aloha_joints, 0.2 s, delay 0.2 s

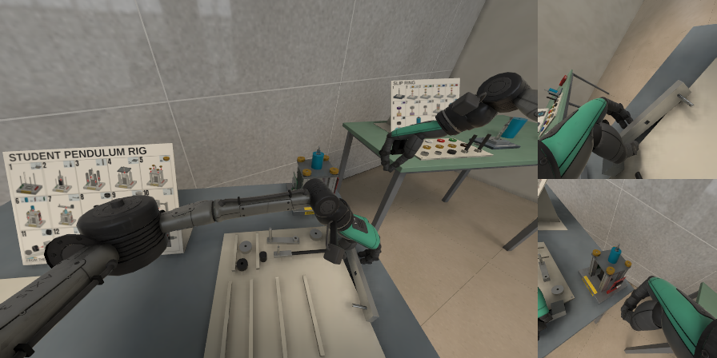R joints 105 53 -78 71 108 -70 -18, 644 -262 954, -11 16 -98, 79 61 1, 0, tips 14 45 123, 18 52 125, 7 51 124, -10 43 56, -22 42 51. L joints 89 12 -86 87 82 -52 -23, 482 -164 787, 12 -3 -99, 4 100 -2, 30, tips 15 -24 124, 24 -69 125, 6 -69 125, -10 -40 66, -22 -39 60. Torso joints 154. Base. Head 6 21. Camera 203 10 1209, 81 10 -57, 10 -99 -3
[1.553, 0.213, -1.498, 1.522, 1.434, -0.906, -0.396, 0.31, 0.015, -0.024, 0.124, 0.024, -0.069, 0.125, 0.006, -0.069, 0.125, -0.010, -0.040, 0.066, -0.022, -0.039, 0.060, 1.837, 0.927, -1.354, 1.242, 1.890, -1.230, -0.313, 0.00, 0.014, 0.045, 0.123, 0.018, 0.052, 0.125, 0.007, 0.051, 0.124, -0.010, 0.043, 0.056, -0.022, 0.042, 0.051, 0.154, 0.000, 0.000, 0.000, 0.107, 0.362]

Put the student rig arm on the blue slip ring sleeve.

[1.552, 0.212, -1.498, 1.520, 1.433, -0.904, -0.398, 0.22, 0.015, -0.029, 0.124, 0.024, -0.065, 0.125, 0.006, -0.065, 0.125, -0.010, -0.040, 0.066, -0.021, -0.039, 0.059, 1.837, 0.927, -1.354, 1.242, 1.890, -1.230, -0.313, 0.00, 0.019, 0.073, 0.109, 0.019, 0.037, 0.118, 0.005, 0.039, 0.117, -0.010, 0.043, 0.056, -0.021, 0.041, 0.051, 0.154, 0.000, 0.000, 0.000, 0.107, 0.362]
